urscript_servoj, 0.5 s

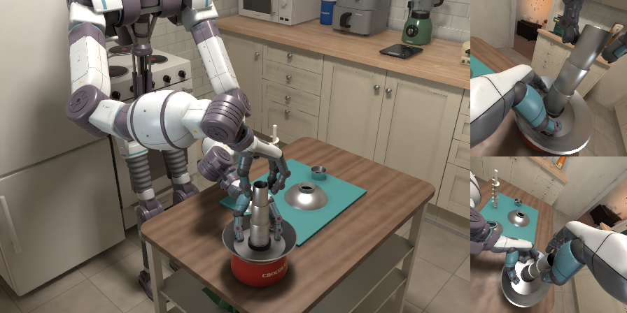R joints 70 28 -43 63 81 -83 -56, 827 -192 269, 1 -4 -100, 23 97 -4, 47, tips 22 24 153, 30 91 155, 5 91 154. L joints 44 -1 -53 71 -25 -64 129, 817 -183 104, 60 -48 -64, -63 -78 0, 54, tips 25 -7 153, 23 -108 155, 9 -54 91. Torso joints 562. Base. Camera 1543 -893 929, -66 57 -49, 66 75 -1
servoj([1.2183, 0.4933, -0.7548, 1.0985, 1.4055, -1.4562, -0.9727]) # right
rq_move(155) # right
set_thumb([0.022, 0.024, 0.153]) # right
set_index([0.030, 0.091, 0.155]) # right
set_middle([0.005, 0.091, 0.154]) # right
servoj([0.7687, -0.0257, -0.9184, 1.2474, -0.4352, -1.1165, 2.2495]) # left
rq_move(139) # left
set_thumb([0.025, -0.007, 0.153]) # left
set_index([0.023, -0.108, 0.155]) # left
set_middle([0.009, -0.054, 0.091]) # left
set_torso([0.562])
set_base([0.000, 0.000, 0.0000])

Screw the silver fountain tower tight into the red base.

servoj([1.4310, 0.2831, -0.8705, 0.5844, 1.4766, -1.8645, -1.8911]) # right
set_thumb([0.021, 0.024, 0.153]) # right
set_index([0.030, 0.092, 0.155]) # right
servoj([0.7713, -0.0302, -0.9173, 1.2325, -0.4296, -1.1135, 2.2491]) # left
rq_move(138) # left
set_thumb([0.021, -0.007, 0.153]) # left
set_index([0.021, -0.109, 0.154]) # left
set_torso([0.561])
set_base([0.000, 0.000, -0.0001])
